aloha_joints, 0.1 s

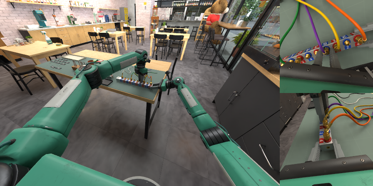R joints 57 4 -36 57 -91 65 -60, 767 90 20, 12 92 -38, 99 -13 0, 35. L joints 92 19 -88 50 -91 93 -8, 786 190 50, 0 0 -100, -63 -78 0, 18. Torso joints 472. Camera 139 23 470, 74 20 -64, 26 -97 0
[1.602, 0.336, -1.533, 0.876, -1.580, 1.626, -0.138, 0.16, 0.999, 0.066, -0.636, 0.993, -1.584, 1.130, -1.052, 0.32, 0.472]

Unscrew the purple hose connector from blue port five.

[1.602, 0.337, -1.532, 0.879, -1.580, 1.627, -0.215, 0.09, 0.999, 0.065, -0.637, 0.992, -1.584, 1.131, -1.052, 0.22, 0.472]
